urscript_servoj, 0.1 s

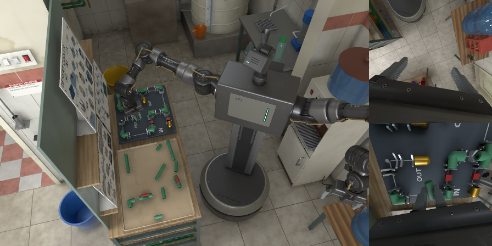R joints 77 108 -103 102 -71 3 36, 159 -659 112, -10 9 -99, -73 67 13, 19. L joints -20 133 23 115 -68 34 138, 419 446 399, 0 0 -100, 0 100 0, 110. Torso joints 819. Camera 1038 70 1549, -53 -25 -81, -38 92 -3
servoj([1.3522, 1.8856, -1.8024, 1.7887, -1.2339, 0.0523, 0.6235]) # right
rq_move(212) # right
servoj([-0.3481, 2.3211, 0.4058, 2.0073, -1.1880, 0.5985, 2.4145]) # left
rq_move(0) # left
set_torso([0.819])

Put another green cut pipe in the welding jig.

servoj([1.3309, 1.9578, -1.8295, 1.7104, -1.2266, 0.1122, 0.5249]) # right
rq_move(235) # right
servoj([-0.3452, 2.3222, 0.4062, 2.0068, -1.1896, 0.6015, 2.4138]) # left
set_torso([0.818])
